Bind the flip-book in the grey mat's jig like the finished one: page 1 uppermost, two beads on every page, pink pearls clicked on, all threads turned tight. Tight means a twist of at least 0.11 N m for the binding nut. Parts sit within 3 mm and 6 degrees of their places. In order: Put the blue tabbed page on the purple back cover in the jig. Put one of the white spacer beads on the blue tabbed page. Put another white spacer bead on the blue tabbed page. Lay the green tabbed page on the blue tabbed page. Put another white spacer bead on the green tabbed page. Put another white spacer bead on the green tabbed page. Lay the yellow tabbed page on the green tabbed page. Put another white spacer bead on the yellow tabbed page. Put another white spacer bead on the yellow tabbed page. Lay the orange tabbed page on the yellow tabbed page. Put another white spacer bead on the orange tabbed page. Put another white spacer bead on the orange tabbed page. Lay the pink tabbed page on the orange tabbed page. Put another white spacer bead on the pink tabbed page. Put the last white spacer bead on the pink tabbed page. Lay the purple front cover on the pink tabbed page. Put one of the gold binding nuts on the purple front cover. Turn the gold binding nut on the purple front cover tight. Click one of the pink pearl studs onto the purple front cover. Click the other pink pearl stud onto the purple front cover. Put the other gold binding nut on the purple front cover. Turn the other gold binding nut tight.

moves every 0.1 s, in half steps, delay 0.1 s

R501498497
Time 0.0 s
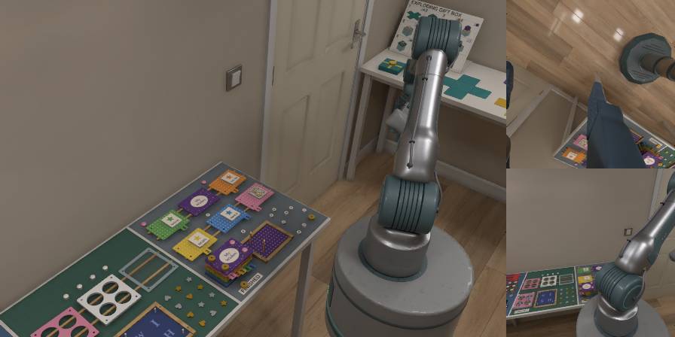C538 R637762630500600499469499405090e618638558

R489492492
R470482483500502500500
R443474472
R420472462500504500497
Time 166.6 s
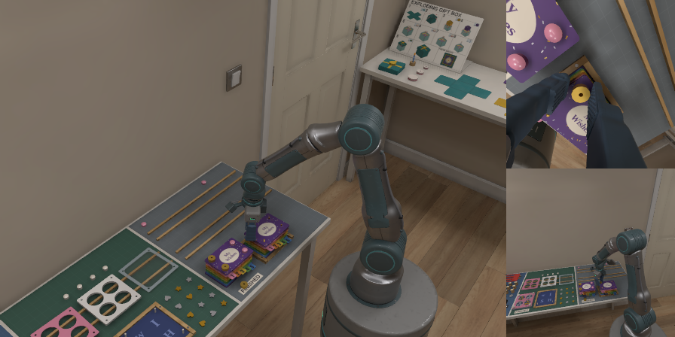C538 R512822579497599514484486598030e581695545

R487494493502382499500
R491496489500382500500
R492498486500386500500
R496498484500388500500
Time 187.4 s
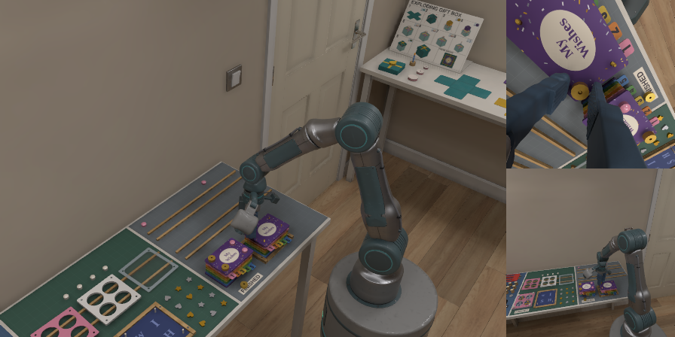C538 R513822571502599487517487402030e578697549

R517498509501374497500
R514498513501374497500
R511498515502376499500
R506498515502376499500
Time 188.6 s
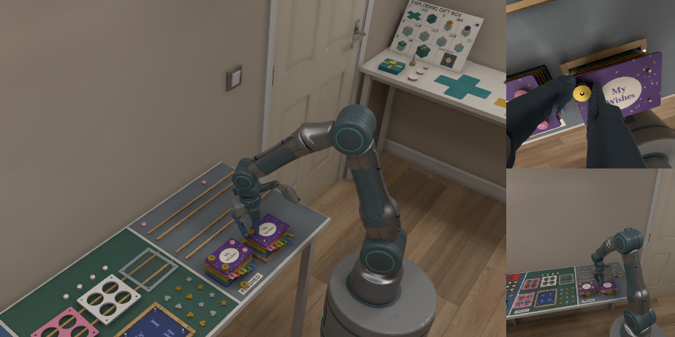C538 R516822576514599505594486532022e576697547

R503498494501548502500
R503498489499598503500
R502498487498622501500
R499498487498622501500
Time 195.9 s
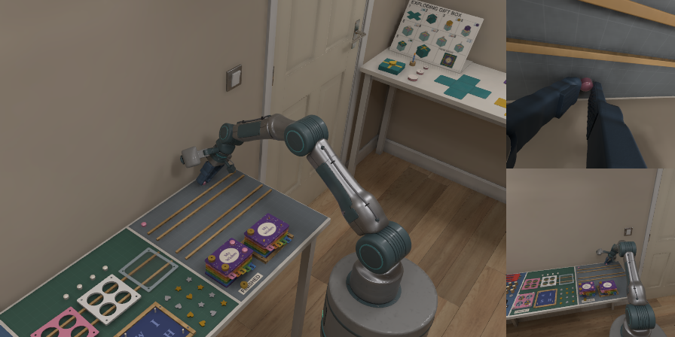C538 R463837658453588501438468428015e552736596

R520458478501502502500
R540452457
R562456435500502500500
R574462424499504498500
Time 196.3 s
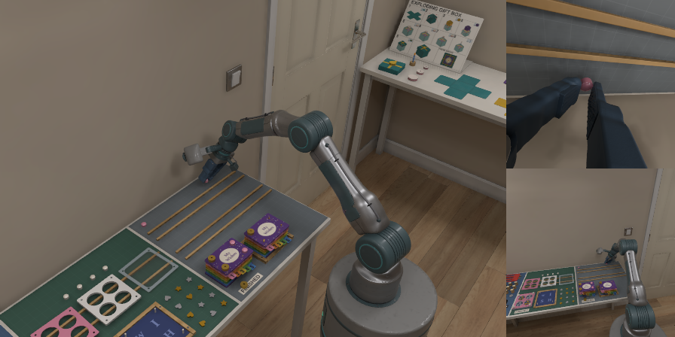C538 R469830653453588502438468429015e558724589

R579468417500504500500
R580470414500504500500
R582474413499504498500
R582476413499504498500
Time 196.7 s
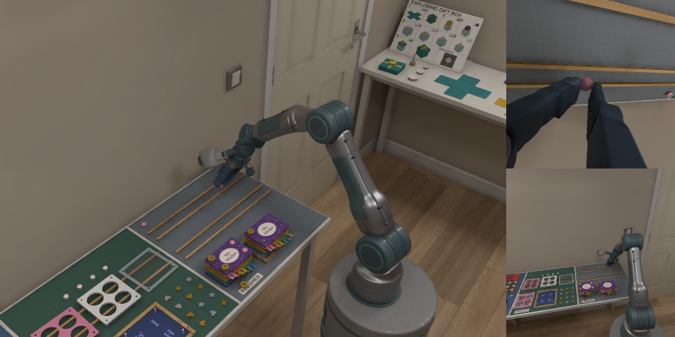C538 R485824636452588503436468431015e570709576

R583478415499504498500
R583480415499504498500
R584484412499504498500
R582486413499504498500
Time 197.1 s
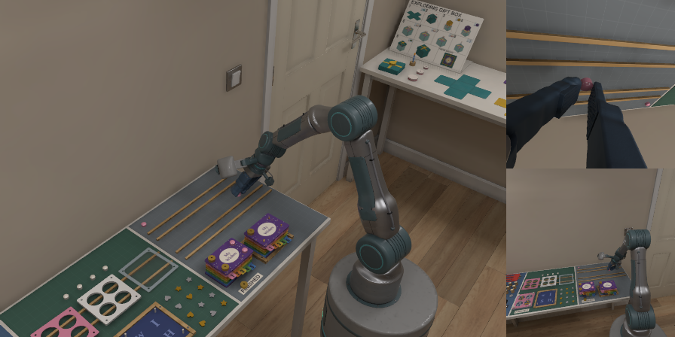C538 R504819617453588505433468433015e583698562

R581488416499504498500
R577492420
R563498433499502498500
R546502451
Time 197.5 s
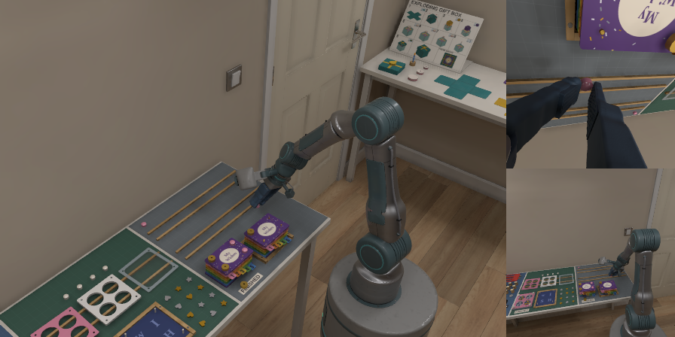C538 R519818601453588506431468435015e596693549

R524502473
hold
hold
hold
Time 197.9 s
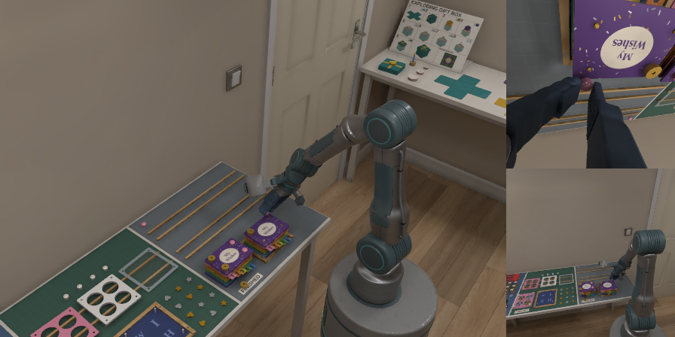C538 R522818598454588506431468435015e598692547

R505500493498500501500
R511500487
R514500483497500504500
R512500484
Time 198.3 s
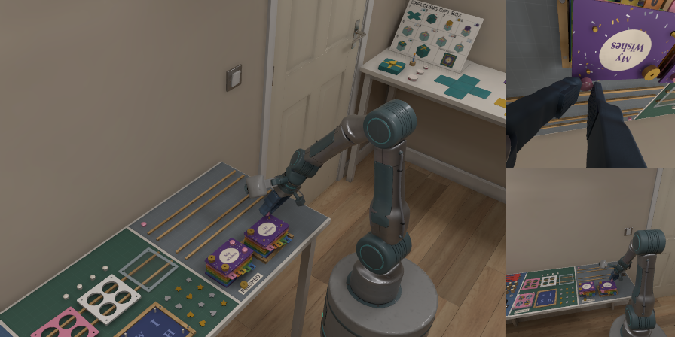C538 R523819596453588505431467435015e599692546

R508500489
R505500493
R503502494
R503504496
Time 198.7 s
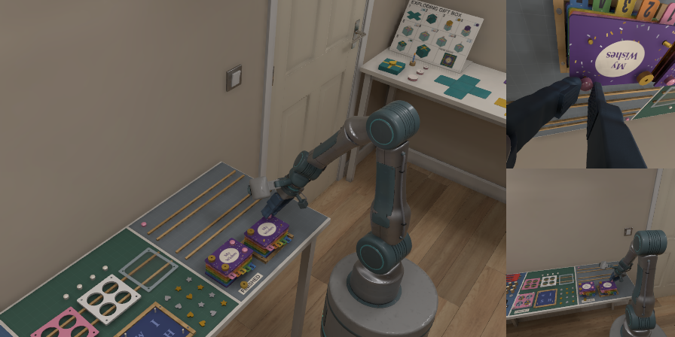C538 R524819594452588505432466435015e600692545

R502504499
R502504499
hold
hold
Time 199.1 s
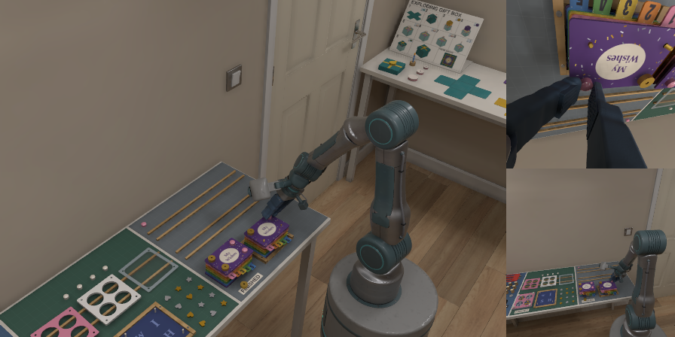C538 R524820594452588505432466435015e599692546

hold
R502502499498500501497
R500508500
R500512500
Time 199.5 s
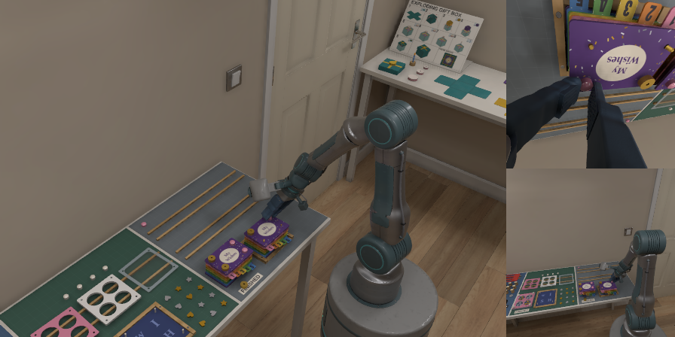C538 R524821594452587504432465436015e598692547

R502518499
R502518499
hold
hold
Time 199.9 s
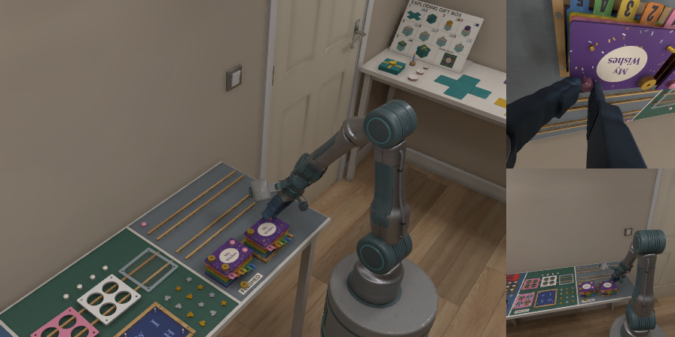C538 R525822594451587504432465436015e598692548

hold
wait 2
R501502497
R501494497501500497503
R501494497
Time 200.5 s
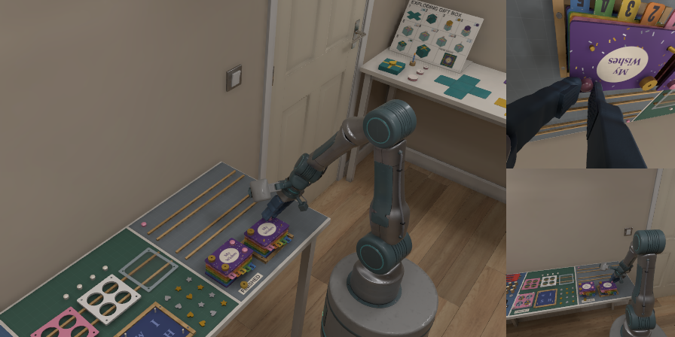C538 R524821594453588504431466436015e598692547

hold
hold
hold
hold
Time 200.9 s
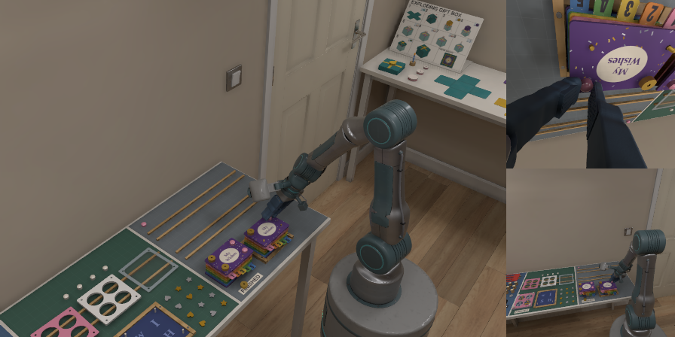C538 R524821594453588504431466436017e598692547

hold
hold
R502482499
R497466499
R477458499501500502500
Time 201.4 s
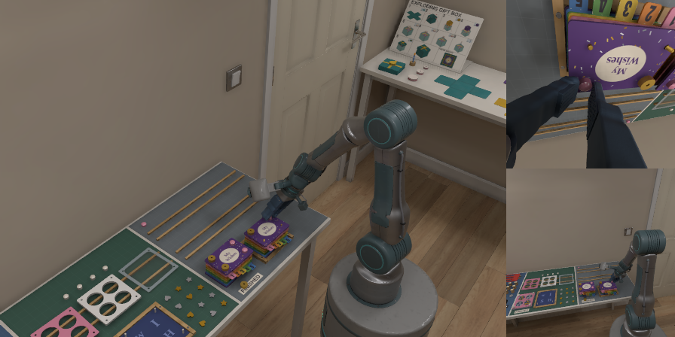C538 R524819594453588504431466436018e600692545

R451464498501498502500
R418476497500496500500
R401486498500496500503
R392496499500494500500
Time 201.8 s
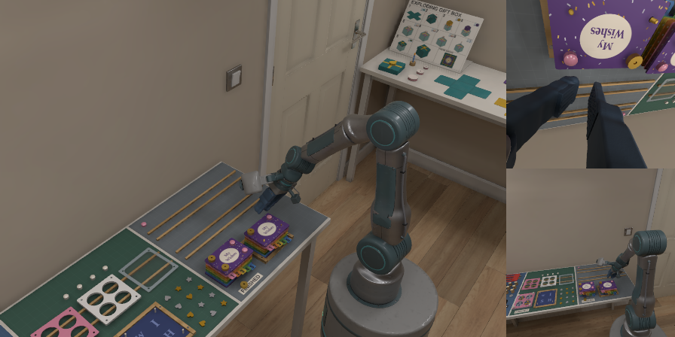C538 R512813594453588504432466435018e595693547

R392500499501494502500
R391506497501494502500
R391508497501494502500
R391510497501492502500
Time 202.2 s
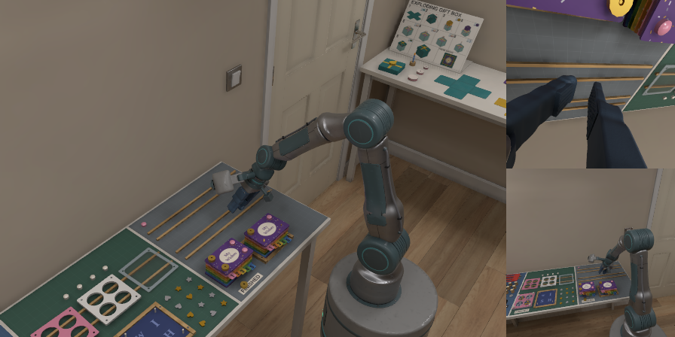C538 R490814594453588502435467432021e580697553

R392510499501492502503
R392514499501492502500
R393514500499492503500
R393516500499492503500
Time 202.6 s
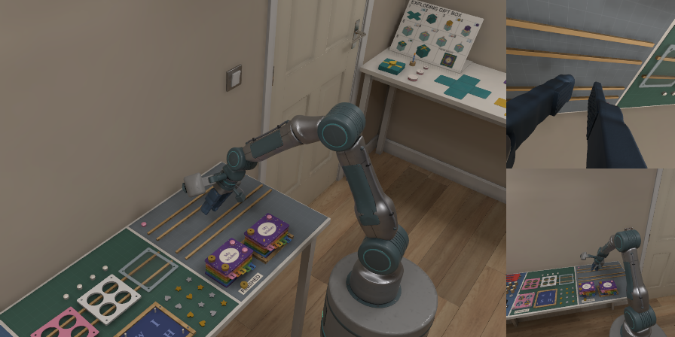C538 R467818594454589500438468428024e564705558

R393516500501494502500
R393520500501494502500
R393520500501494502503
R394522502502494503500
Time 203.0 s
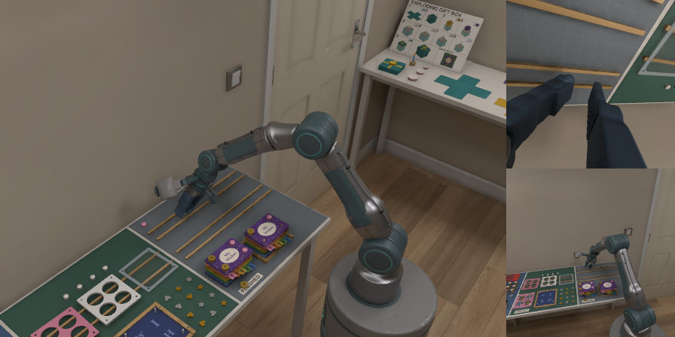C538 R445822594454589498442468425024e548717562

R396524503502494503504
R402528504501494502500
R407528506
R429528508499496503500
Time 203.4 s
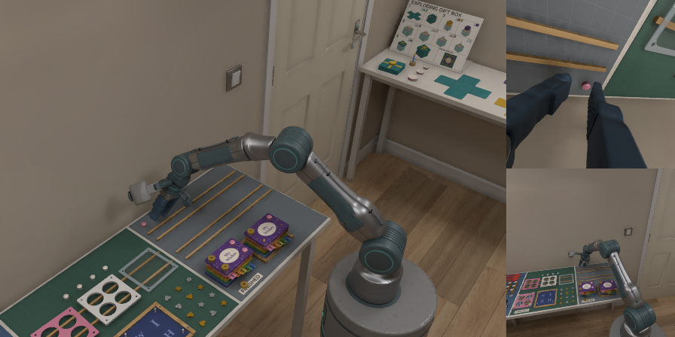C538 R424828595454589497445469423028e533733565

R452524508
R477514508
hold
hold
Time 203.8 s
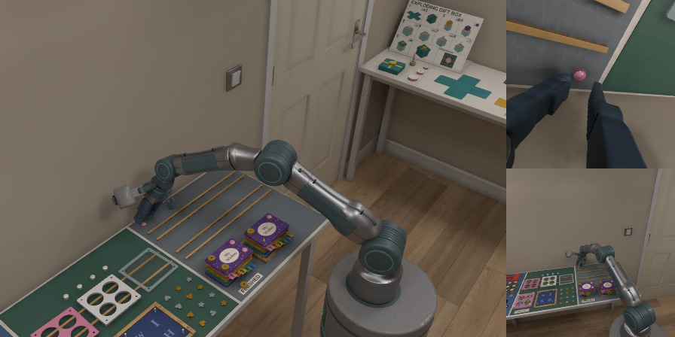C538 R415833596454589496446468422028e528741566

hold
R504504500500500500497
R505512502500500500495
R505518502
